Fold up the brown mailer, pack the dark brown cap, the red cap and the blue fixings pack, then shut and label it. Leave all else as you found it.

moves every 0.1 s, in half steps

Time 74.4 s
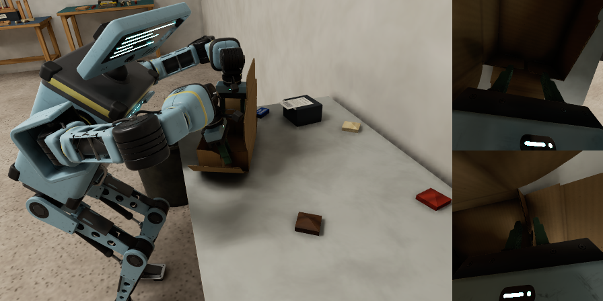C530 R493632473530595496486500401024e450575403 L497624533497600500401498514058e473579606

R492410499507498491500e472454485
R489408487509496489500
R487424467507496489500 L496514500502500500500
R485444437509498489500
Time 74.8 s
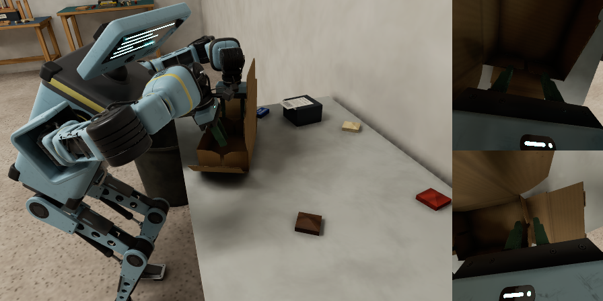C530 R490613468538593503489507401024e443567396 L497624533498600500401498514058e474579605

R483464413509498489500
R483478399509496489500e410526413
R487488397509496489500e405534419
R500506400507498491500e413542433
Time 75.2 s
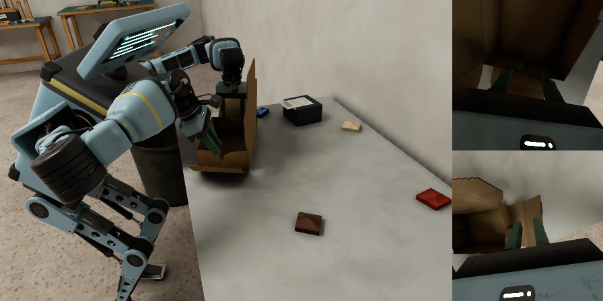C530 R487609446546588510492515401024e424573378 L497624533498600500401498514058e474579605

R508524407505498493500
R511540429505498493500
R509552453506498495500
R506564481506498497500
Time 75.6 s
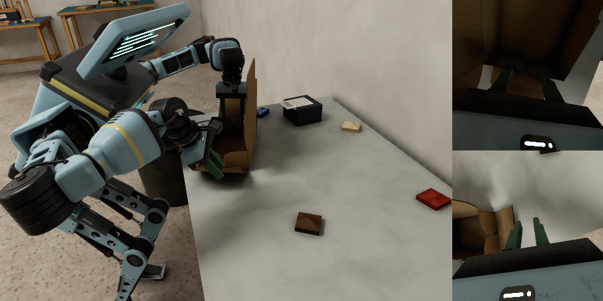C530 R489618432549586514494520402024e410583369 L497624533498600500401498514058e474579605

R504564500504498500500
R503540506502498500500
R500514504
hold
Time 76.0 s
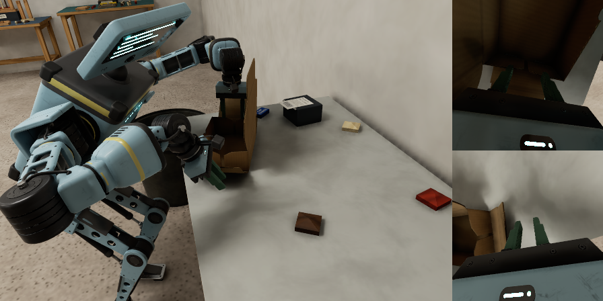C530 R489625433549586516495521402024e409587368 L497624533498600500401498514058e474579605

R500500500
hold
hold
R502500500
hold
R502500500
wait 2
R507490525490506501521
R511476549480510502540e574454538
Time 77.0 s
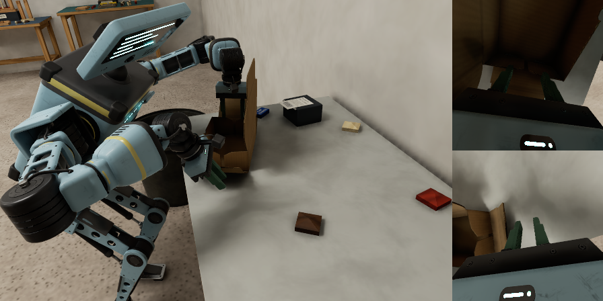C530 R490625434549586513493518402027e412585369 L497624533498600500401498514058e474579605

R510466559476512504540e586444551
R510464559480510504529e580450556
R511470569e570460555
R514478581502498500500e557472548
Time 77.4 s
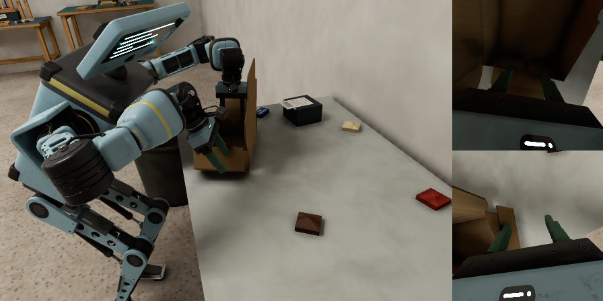C530 R492616447547588499486506401070e429575380 L497624533498600500401498514058e474579605

R517494587516490498500e544494538
R519504583522488496500e533510523
R516512575516492496500e535504531
R513518569506496499500
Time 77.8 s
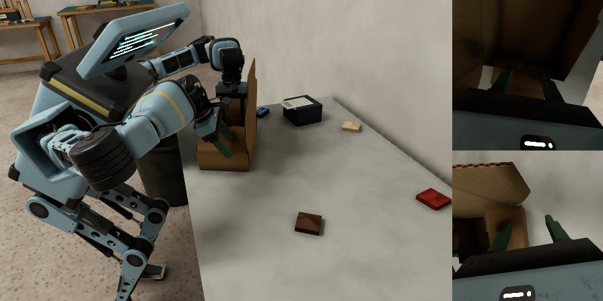C530 R495616465549586512493518402070e437574387 L497624533498600500401498514058e474579605

R510524559
R507530546500500500497
R506532536
R503534530500498500493
